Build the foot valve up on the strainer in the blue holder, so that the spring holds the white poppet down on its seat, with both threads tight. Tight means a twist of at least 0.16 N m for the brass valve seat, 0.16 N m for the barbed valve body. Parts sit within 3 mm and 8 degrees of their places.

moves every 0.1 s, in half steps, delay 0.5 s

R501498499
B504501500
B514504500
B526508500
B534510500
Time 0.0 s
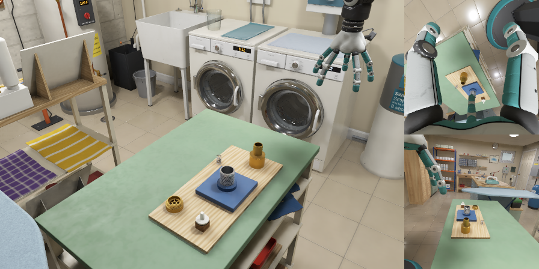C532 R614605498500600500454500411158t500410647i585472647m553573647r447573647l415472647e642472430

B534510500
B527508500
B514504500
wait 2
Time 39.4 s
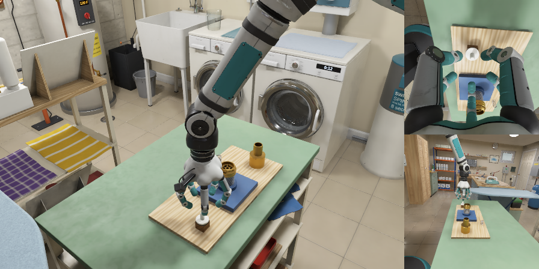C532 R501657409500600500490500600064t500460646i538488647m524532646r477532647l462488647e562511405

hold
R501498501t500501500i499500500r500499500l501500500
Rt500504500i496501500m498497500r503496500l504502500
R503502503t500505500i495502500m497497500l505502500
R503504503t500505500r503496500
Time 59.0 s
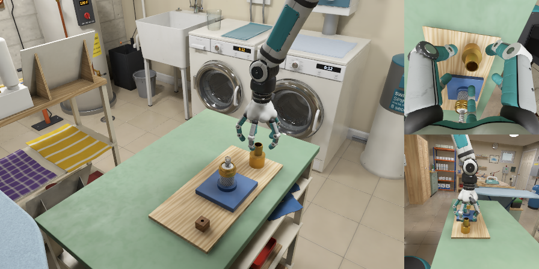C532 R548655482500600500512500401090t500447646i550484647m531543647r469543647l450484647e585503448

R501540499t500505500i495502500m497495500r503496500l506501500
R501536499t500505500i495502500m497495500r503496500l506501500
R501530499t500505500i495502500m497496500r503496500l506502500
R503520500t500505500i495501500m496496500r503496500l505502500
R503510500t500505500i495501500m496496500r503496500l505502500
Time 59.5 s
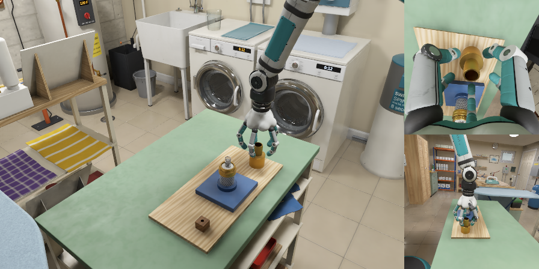C532 R548663481501600500512500401075t500455647i543486647m527537647r473537647l458487647e582510450

Rt500505500i495501500m497495500r503496500l506502500
Rt500505500i495502500m497495500r503496500l501500500
Rt500499500i495502500m497495500r503496500l500500499
Rt500502499i497501499m498497499r502498499l505502498
Rt500507497i492503496m494492496r505493496l513504495
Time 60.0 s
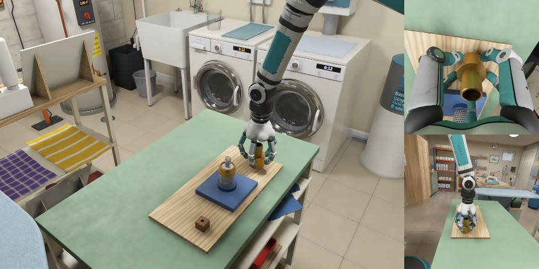C532 R548673481500600500512500401060t500463646i535489647m523531647r477531647l466489647e580517453

Rt500512496i486505494m491488494r509488494l519506493
Rt500513495i484506493m490486492r510486493l520506492
R501498499501498501500
R501496499501496501500i484505493
R501486499500492500500
R500474500500486500500
R497454497500480500500
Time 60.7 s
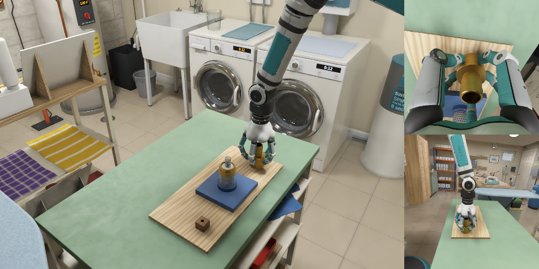C532 R548673481500600500512500401050t500467646i531490646m519526647r480527646l468490647e580518453

R493432490500478500500
R482416478500476500500
R473412465500474500500
R462416454499472499500
R455422446499472499500
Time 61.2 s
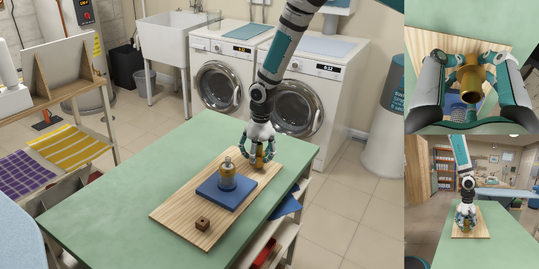C532 R548671481500600500518500402049t500468646i530490646m519526646r481527646l468490647e580516452

R448432439499470501500
R444442435499470501500
R441454432500472500500
R440464430500472500500
R447486435499472501500
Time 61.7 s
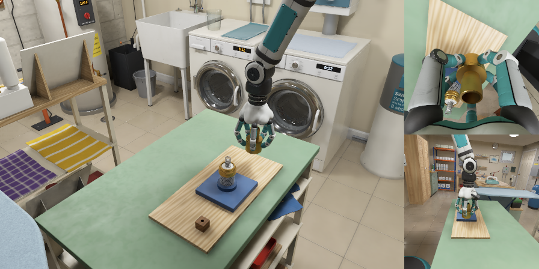C532 R543653475500600501538501408049t500468646i530490646m519526646r481527646l469490647e583500442

R456504448499472501500
R475528471499476499500
R490540490500478500500
R501534499499480501500
R503520500499484501500
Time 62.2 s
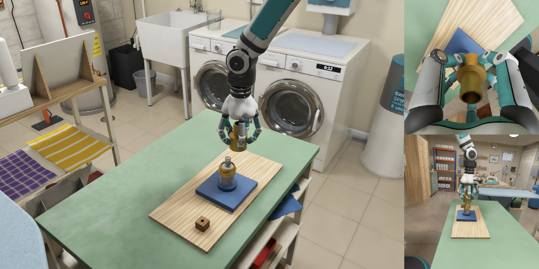C532 R528637458500600501562501422049t500468646i530490646m519526646r481527646l469490647e581493428

R503508500499490501500
Ri484504493m490487493r508486494l519505493
hold
hold
R504498502
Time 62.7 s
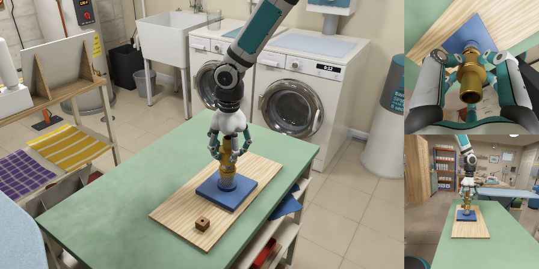C532 R520644448500600500580500440049t500468646i530490646m519526646r481526646l468490647e575498425

R504502502
R504504502
R501504501
R501504501
R503506500
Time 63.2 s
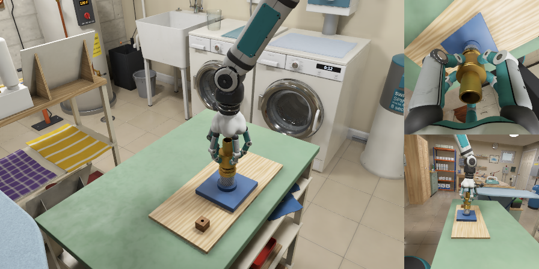C532 R520646448500600500583500444049t500467646i530490646m519526646r480526646l468490647e574500425

R503506500
hold
R503494500
hold
hold
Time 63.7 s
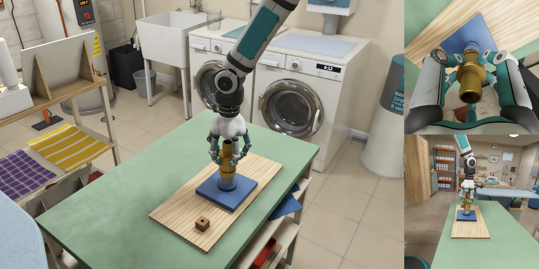C532 R520648448500600500583500444049t500467646i530490646m519526646r480526646l468490647e573501426

hold
hold
hold
R504496502500516500500
R503500500500536500500
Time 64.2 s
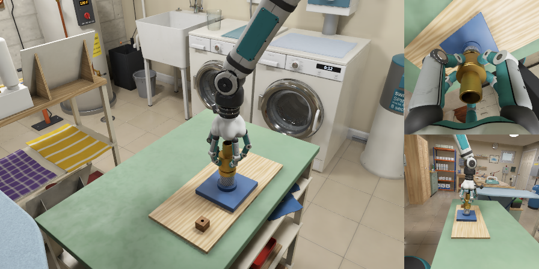C532 R519648448500600499583500444049t500467646i530490646m519526646r480526646l468490647e573501426

R503498500500564500500
R503496500501588499500
R504496499500600500500
R504496499500604500500
R504496502500604500500
